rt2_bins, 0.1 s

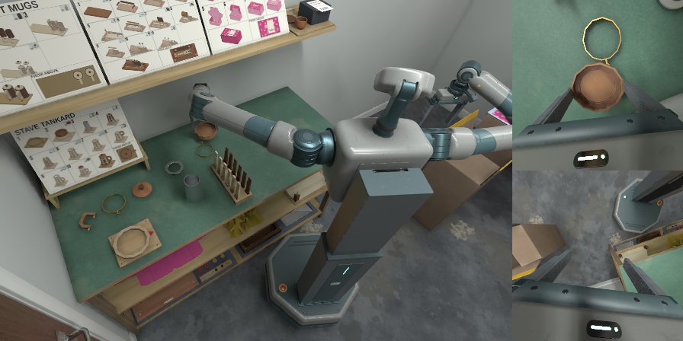R 336 -447 356, 0 0 -100, 0 100 0, 128. L 626 621 67, 1 0 -100, -18 98 0, 118. Base. Camera -603 512 1226, 62 -10 -78, -9 -99 6

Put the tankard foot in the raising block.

0 128 128 128 128 128 128 0 110 143 131 128 127 126 39 128 128 128
